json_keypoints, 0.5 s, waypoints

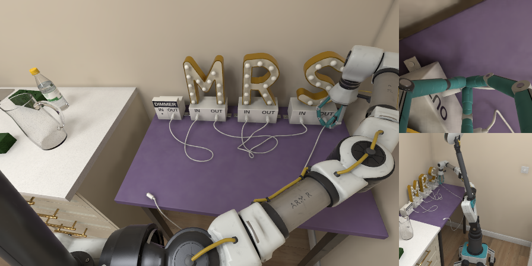R 619 -697 44, 9 0 -100, -46 89 -4, 0, tips 0 -4 197, 3 3 197, -7 7 199. Base. Camera 6 -276 696, 68 11 -72, 2 -99 -13
{"arm": {"points": [608.3, -696.4, 163.8, 623.8, -705.5, 44.8, 614.6, -687.8, 43.9], "thumb": [0.0, -4.3, 196.7], "index": [3.0, 3.0, 197.3], "middle": [-6.7, 6.8, 198.7]}, "base": [0.0, 0.0, 0.000]}

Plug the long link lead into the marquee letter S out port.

{"arm": {"points": [606.7, -695.8, 164.4, 625.9, -712.3, 45.6, 608.7, -679.2, 44.1], "thumb": [0.0, -16.0, 199.8], "index": [14.1, 8.2, 199.8], "middle": [-13.0, 7.6, 199.6]}}
